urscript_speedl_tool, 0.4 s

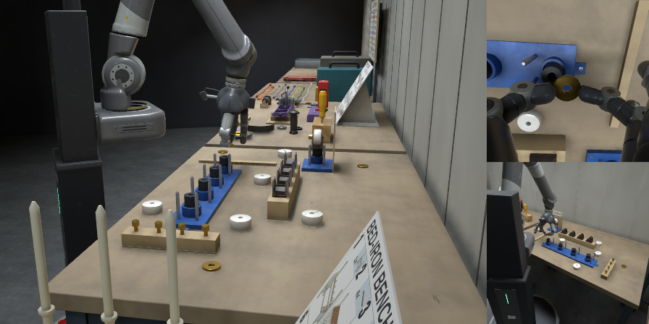R -48 348 1498, -13 99 4, 18 -1 98, 27, tips 0 -27 158, 30 96 176, 0 23 160, -30 95 176. Base. Camera 443, 0 26 97, 100 1 0

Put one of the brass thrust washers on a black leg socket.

speedl(in_tool([0.008, -0.043, 0.019, 0.00, 0.00, 0.00]), a=5)
rq_move(235)
set_thumb([0.000, -0.005, 0.003])
set_index([0.000, -0.003, 0.003])
set_middle([0.000, 0.007, 0.005])
set_ring([0.000, -0.003, 0.003])
set_base([0.000, 0.000, 0.000])
